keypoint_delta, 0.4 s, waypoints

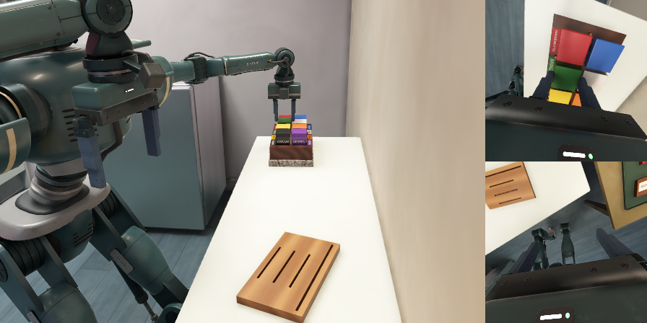R -177 226 559, 0 100 0, -45 0 -89, 110. L 127 435 1426, 0 100 0, 99 0 -14, 47. Base. Camera 557, -2 39 92, 100 5 0

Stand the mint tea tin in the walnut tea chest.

R500500500 L500499500515500498485500502 B500500500
